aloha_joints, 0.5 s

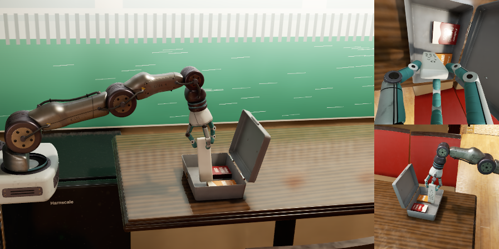R joints -5 68 16 82 30, 620 53 1171, 24 2 -97, 88 -42 21, 40, tips 0 -37 124, 21 12 125, -16 9 123. Torso joints 802. Camera 253 -1485 1830, 18 92 -35, 98 -18 3
[-0.091, 1.182, 0.283, 1.434, 0.523, 0.34, 0.000, -0.037, 0.124, 0.021, 0.012, 0.125, -0.016, 0.009, 0.123, 0.802]

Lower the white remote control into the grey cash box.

[-0.098, 1.096, 0.417, 1.376, 0.531, 0.21, 0.000, -0.031, 0.124, 0.013, 0.007, 0.122, -0.016, 0.010, 0.123, 0.802]
